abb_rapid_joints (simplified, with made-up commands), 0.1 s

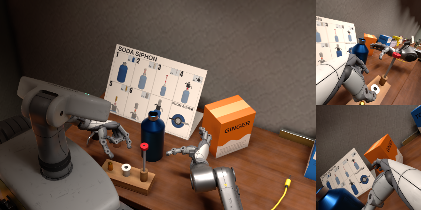R joints 40 25 -50 85 -145 15 -88, 635 141 129, 4 97 -25, 100 -4 0, 104, tips 6 -35 118, 25 136 118, 7 136 119, -11 137 114. L joints -11 32 17 119 -103 72 -166, 427 257 131, -5 -72 -70, -100 6 0, 38, tips 12 -13 134, 16 -89 136, 6 -47 80, -11 -44 72. Torso joints 812. Base. Camera -215 -567 1212, 54 54 -64, 72 -69 3
T_ROB_R: MoveAbsJ [40.2,24.6,-49.7,85.3,-144.7,14.6,-87.9], v10, fine, tool0;
T_ROB_R: g_MoveTo 103.7;
T_ROB_R: Set_thumb [6.2,-34.5,118.1];
T_ROB_R: Set_index [24.9,136.3,118.1];
T_ROB_R: Set_middle [6.7,136.1,118.8];
T_ROB_R: Set_ring [-11.5,137.1,114.4];
T_ROB_L: MoveAbsJ [-10.7,31.7,16.7,118.8,-103.2,72.4,-166.0], v10, fine, tool0;
T_ROB_L: g_MoveTo 38.1;
T_ROB_L: Set_thumb [12.5,-13.4,134.2];
T_ROB_L: Set_index [16.4,-88.7,135.6];
T_ROB_L: Set_middle [6.3,-46.6,79.9];
T_ROB_L: Set_ring [-11.0,-43.8,71.6];
Set_torso [811.9];
Set_base [0.0,0.0,0.0];

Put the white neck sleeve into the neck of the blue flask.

T_ROB_R: MoveAbsJ [50.1,27.8,-61.9,80.6,-136.3,6.2,-85.2], v500, fine, tool0;
T_ROB_R: Set_thumb [6.4,-34.6,118.2];
T_ROB_R: Set_middle [6.7,135.5,118.3];
T_ROB_R: Set_ring [-11.5,137.5,114.0];
T_ROB_L: MoveAbsJ [-9.5,34.2,16.3,122.2,-107.0,73.6,-162.4], v150, fine, tool0;
T_ROB_L: g_MoveTo 38.2;
T_ROB_L: Set_thumb [12.3,-12.8,133.7];
T_ROB_L: Set_index [15.9,-88.9,135.5];
T_ROB_L: Set_middle [6.3,-46.6,79.8];
T_ROB_L: Set_ring [-11.0,-43.8,71.5];
Set_base [0.0,-0.2,0.0];
